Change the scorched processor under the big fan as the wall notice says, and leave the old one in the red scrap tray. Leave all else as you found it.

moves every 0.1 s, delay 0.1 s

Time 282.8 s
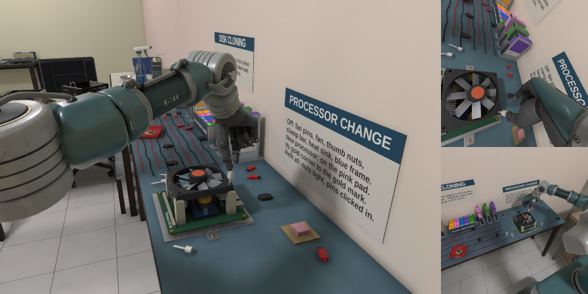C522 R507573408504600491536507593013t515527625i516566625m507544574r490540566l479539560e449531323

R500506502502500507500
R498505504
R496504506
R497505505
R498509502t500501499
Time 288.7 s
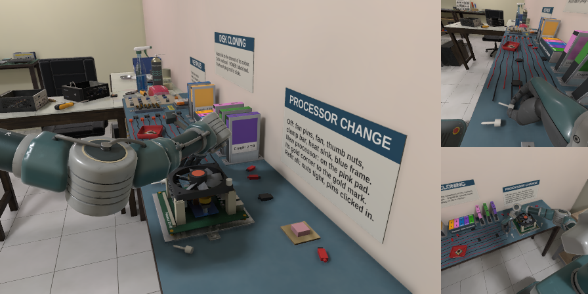C522 R466603454447585498497500600002t515534625i516557625m507544573r490540566l479539559e454556361

R498495500t500505499i500495499m500500497r500500497l501500497
R499490500m500500497r500500497
R499482501i501494498m500500497r500500497l500501498
R499474500500500498500m500500497r500501498l500501498e504485496
R502466497498502491500e506475489
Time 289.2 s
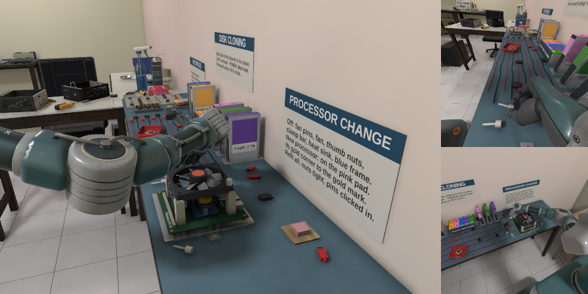C522 R466600454447585498497500600002t515534624i516556626m507544568r490540561l479540555e455554360

R506462493497503484500e506467482
R507464490496504477500t501506498r499501499e504466478
R509470489495505473500e502464478
R510474489494506470500t502508498i501494498m500500499e500466480
R510476489494506470500t501509497i501492497m500501498r500501498l500501499e499469484
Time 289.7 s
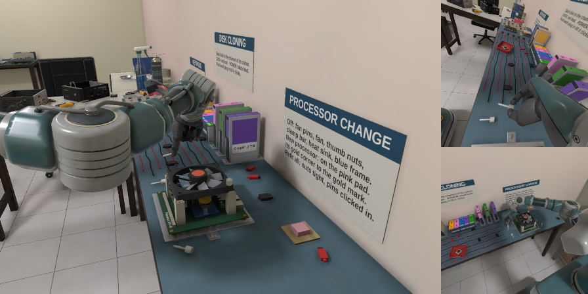C522 R470583451474597496503505600002t515533624i516556626m507544566r490541559l479540554e457538351

R510477489494506470500t501510497i501491497l500501498e498470487
R511479488494506470500t501511497i501490497m500501498r500501498
R512482487494506470500t501512496i502489496m500500498
R513487486494506470500i502488495r500501499l500500499
R516493485494506470500t501513496i502487495r500501499
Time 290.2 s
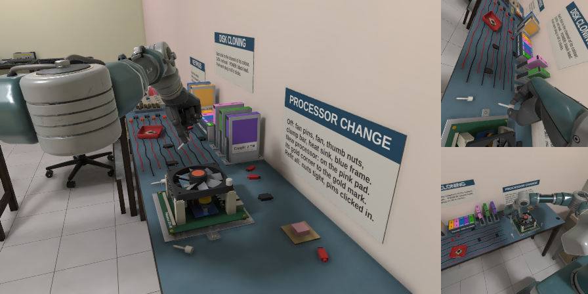C522 R479572444526596487518509598001t515534624i516556626m507545564r490542557l478542552e456524345

R518497484494506470500t502513496
R519500484494506470500
R519502484494506471500
R516505486495505474500
R513507489496503479500
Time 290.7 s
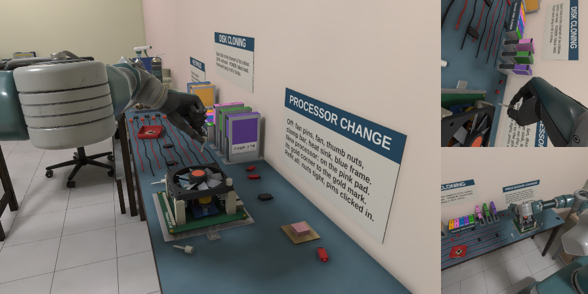C522 R490570435568569473532505595001t515535624i516556625m507545563r490543556l478541551e456523343

R507509494498502488500t501512497i502488496e501506502
R502509498499501495500t501508498i501492498e501504502
R499506500t501506498i501494498m500500501r500500501l501500501
Rt501505498m500500502
Rt501505499i501494498r500499502l501499502
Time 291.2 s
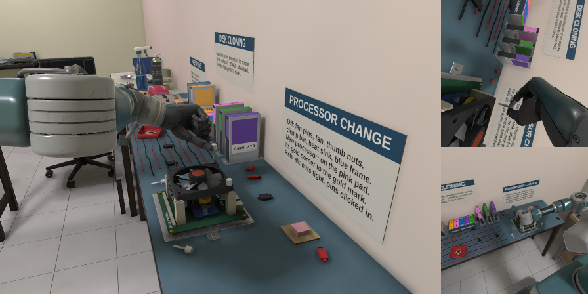C522 R494573432579553469536501593001t515534624i516556626m507545563r490543556l478542551e457526344

Rm500499502
R499500501t501507498
R499502501502500499500
R499505502504500499500
R498506501i501493498
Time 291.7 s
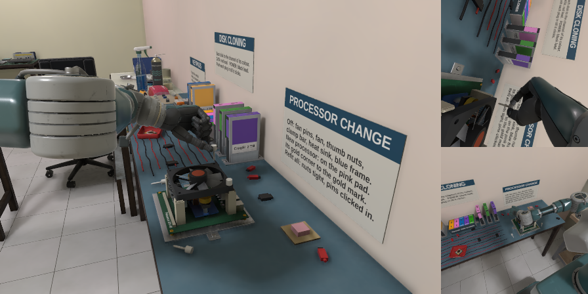C522 R494574432579553470536500593001t516534624i516557626m507544566r490542558l479540553e457527344

R499506501
R499506500
R499506501
hold
hold
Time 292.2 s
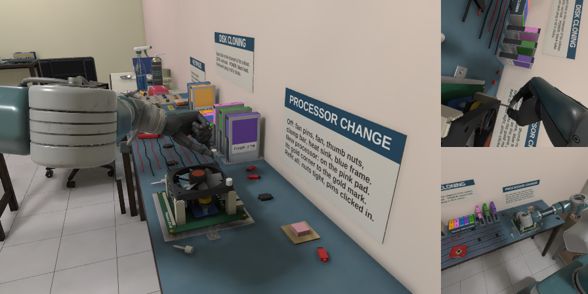C522 R494577432579554471536497593001t516534624i516557626m507544566r490542558l479540553e456530344

hold
Rt501504499i501495498
Rt500501500i500498500
Rt500499500i500501500
Rt500499500i500501500
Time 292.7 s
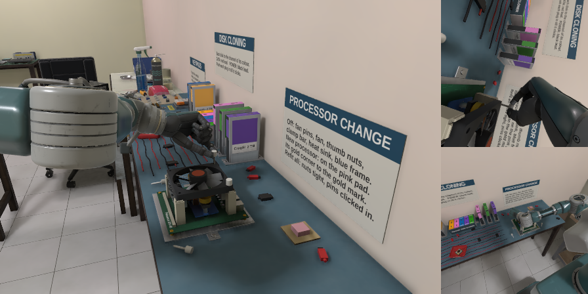C522 R494578432579554471536497593002t516533624i516557626m507544566r490542558l479540553e456530344

Rt500498500i500502500
Rt500498500i499503500
Rt500495500i499507500m500500501r500500501l500500501
R498500500t500495500i499508499m500501503r500499504
Rt500497500m499501504r500499505l500499502
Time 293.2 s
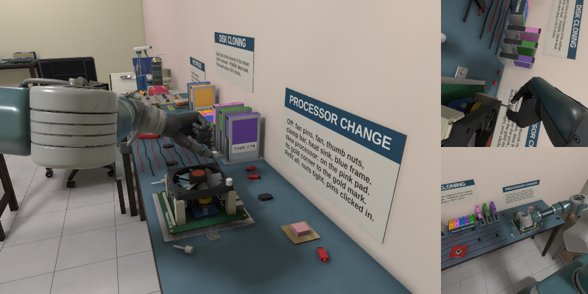C522 R494578432579554471536497593009t515529624i515562626m507544567r490542559l479540554e456530344

Rm499501504r500499505
Ri500501500r500499503l500500502
Rm500500502r500500502l500500502
Rm500500502
Rr500500501l500500502
Rm500500501
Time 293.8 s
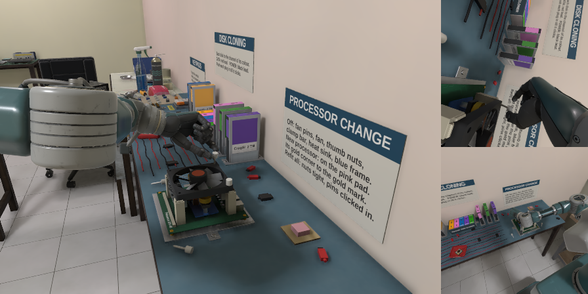C522 R494578432579554471536497593014t515527624i515567625m506545572r490541565l478540557e456530344

R499499501m500499501l500500502
R499497501501500503500
R500494500503500508500m500499501l501500501
R501489499505500517500m500500501l501499501
R502487499507501524500m500500501
R504486500508501528500
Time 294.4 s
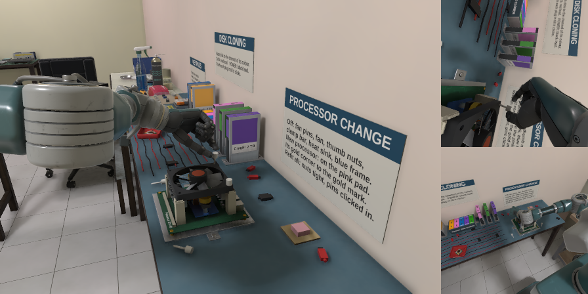C522 R494576432572564473536499593013t515527624i515567625m506544574r490540566l479539559e456528341

R505488501509500530500e496486489
R507491503510500531500
R508495504510501531500
R509499504509501530500
R509500504509500529500
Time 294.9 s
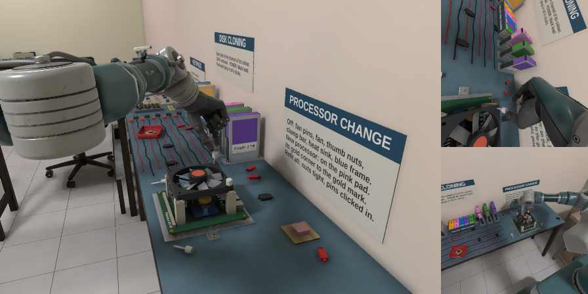C522 R496573433529594484537504593013t515527624i515567625m506544574r490540566l479539560e455523338

R506501503507500523500
R503504502505500516500
R499505503503500508500
R497506504
R497506504
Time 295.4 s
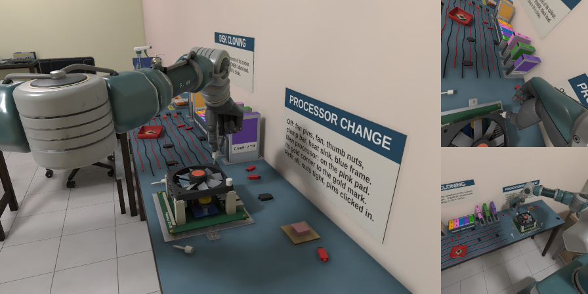C522 R499574435494600495535507593013t515527624i515567625m506544574r490540566l479539560e456527342

R498508503
R499511501
R499513500t499501500
R499513500
R499514499t497501500
